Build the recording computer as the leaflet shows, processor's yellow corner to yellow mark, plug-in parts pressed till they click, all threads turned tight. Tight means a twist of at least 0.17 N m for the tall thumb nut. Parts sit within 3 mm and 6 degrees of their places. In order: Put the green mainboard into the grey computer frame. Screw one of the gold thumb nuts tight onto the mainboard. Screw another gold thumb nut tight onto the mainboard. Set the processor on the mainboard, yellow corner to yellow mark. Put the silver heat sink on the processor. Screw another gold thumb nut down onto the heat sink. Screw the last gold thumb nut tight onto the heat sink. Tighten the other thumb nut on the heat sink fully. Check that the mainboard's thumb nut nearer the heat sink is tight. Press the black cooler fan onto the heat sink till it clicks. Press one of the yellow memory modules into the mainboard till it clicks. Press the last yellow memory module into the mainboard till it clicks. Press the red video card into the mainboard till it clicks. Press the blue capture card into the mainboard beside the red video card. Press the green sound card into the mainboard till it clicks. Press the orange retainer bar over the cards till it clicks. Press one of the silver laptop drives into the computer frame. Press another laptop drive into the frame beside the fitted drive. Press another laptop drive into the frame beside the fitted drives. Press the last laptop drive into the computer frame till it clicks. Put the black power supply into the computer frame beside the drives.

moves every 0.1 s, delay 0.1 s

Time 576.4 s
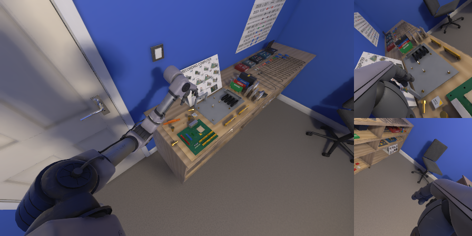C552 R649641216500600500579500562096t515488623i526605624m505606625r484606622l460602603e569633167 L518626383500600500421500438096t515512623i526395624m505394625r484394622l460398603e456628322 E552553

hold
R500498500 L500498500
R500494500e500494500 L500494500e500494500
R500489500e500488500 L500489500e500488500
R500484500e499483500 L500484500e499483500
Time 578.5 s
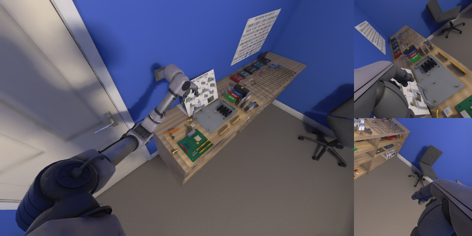C553 R651638216500600500578500563096t515488623i526605624m505606625r484606622l460602603e572632166 L518623381500600500422500437096t515512623i526395624m505394625r484394622l460398603e457626319 E552553

R500479500e500479500 L500479500e500479500
R500479500e500479500 L500479500e500479500
R500480500e499479500 L500480500e499479500
R500483500e498480500 L500483500e498481498
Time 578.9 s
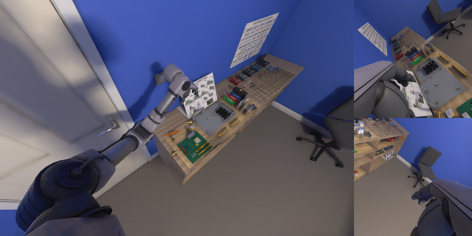C553 R652640214500600500578500562096t515488623i526605624m505606625r484606622l460602603e573635166 L521626381500600500422500438096t515512623i526395624m505394625r484394622l460398603e459630320 E552553

R500490500e498485499 L500489500e498486498
R500496500
hold
hold
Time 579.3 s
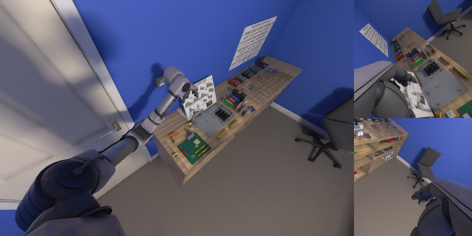C553 R652640217500600500578500563096t515488623i526605624m505606625r484606622l460602603e573632167 L519626382500600500422500437096t515512623i526395624m505394625r484394622l460398603e457627320 E552553

R500498500 L500498500
hold
L499500500
L495505496
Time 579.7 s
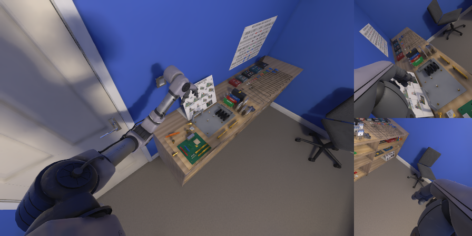C553 R652640217500600500578500563096t515488623i526605624m505606625r484606622l460602603e573632167 L519625382500600500422500437096t515512623i526395624m505394625r484394622l460398603e457627320 E552553

L490512491
L482522485
L474530480
L469535476
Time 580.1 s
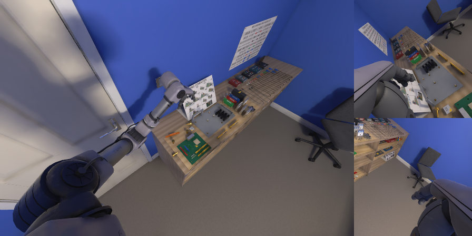C553 R652639217500600500578500563096t515488623i526605624m505606625r484606622l460602603e573632167 L515630379500600500422500437096t515512623i526395624m505394625r484394622l460398603e449630318 E552553

L468536475
L468537475
L467537475
L469537475
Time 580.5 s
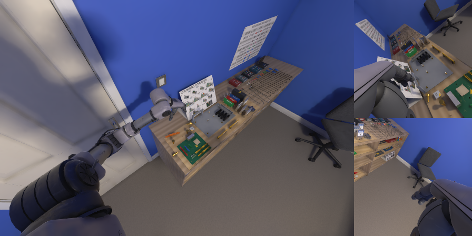C553 R652640217500600500578500563096t515488623i526605624m505606625r484606622l460602603e573632167 L500648367500600501422500437096t515512623i526395624m505394625r484394622l460398603e421632312 E552553

L471538477
L477541481
L484541487
L493534494
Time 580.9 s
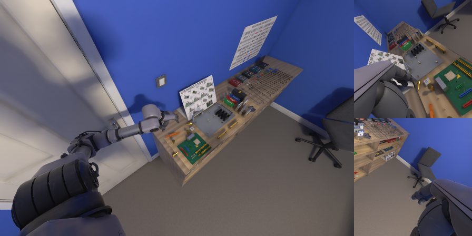C553 R652640217500600500578500563096t515488623i526605624m505606625r484606622l460602603e573632167 L489664358500600500422500437096t515512623i526395624m505394625r484394622l460398603e398625306 E552553

L497524498
L499513500
hold
hold
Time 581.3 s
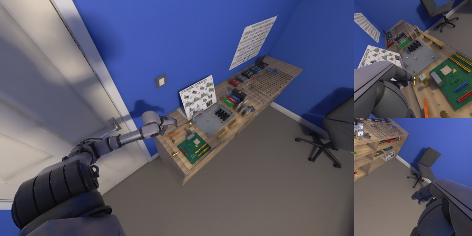C553 R652640217500600500578500563096t515488623i526605624m505606625r484606622l460602603e573632167 L488673357500600500422500437096t515512623i526395624m505394625r484394622l460398603e399630299 E552553

L500500500
hold
B500499503
B501497509
B502494518
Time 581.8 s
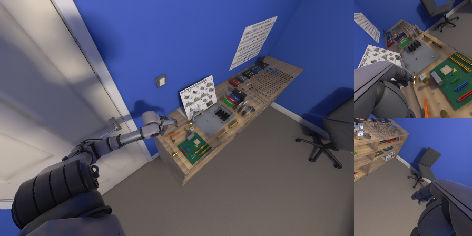C553 R652640217500600500578500563096t515488623i526605624m505606625r484606622l460602603e573632167 L487673357500600500422500437096t515512623i526395624m505394625r484394622l460398603e399631299 E552553

B503491526
B504488534
B505486542
B506484549
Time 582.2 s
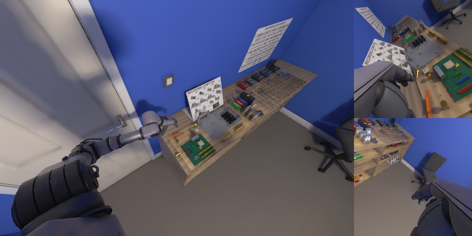C553 R653640219500600500577500564096t515488623i526605624m505606625r484606622l460602603e573632167 L486673357500600500423500436096t515512623i526395624m505394625r484394622l460398603e399631299 E552553

B507482555
B508479561
B509478566
B509476571
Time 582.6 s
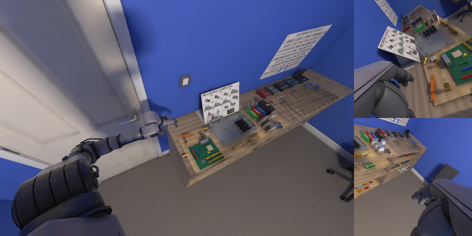C553 R653640221500600500576500565096t515488623i526605624m505606625r484606622l460602603e573632167 L485673357500600500424500435096t515512623i526395624m505394625r484394622l460398603e399630299 E552553

B510475575
B510474579
B511473581
B511472583
